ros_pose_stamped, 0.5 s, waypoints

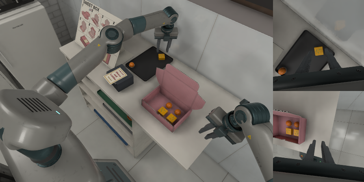R 542 -252 112, 0 26 -97, -1 -97 -26, 22. L 855 256 73, 10 12 -99, 73 -68 -1, 50. Camera 128 -266 819, 41 43 -80, 72 -69 0
right_pose: {position: {x: 0.5417, y: -0.2519, z: 0.1123}, orientation: {x: -0.991, y: 0.004, z: 0.000, w: 0.131}}
right_gripper: {position: 0.0222}
left_pose: {position: {x: 0.8545, y: 0.2556, z: 0.0728}, orientation: {x: -0.914, y: -0.399, z: -0.070, w: 0.034}}
left_gripper: {position: 0.0495}

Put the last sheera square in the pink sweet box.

right_pose: {position: {x: 0.5416, y: -0.2518, z: 0.1123}, orientation: {x: -0.991, y: 0.004, z: 0.000, w: 0.131}}
left_pose: {position: {x: 0.8523, y: 0.2545, z: 0.0256}, orientation: {x: -0.914, y: -0.399, z: -0.069, w: 0.034}}
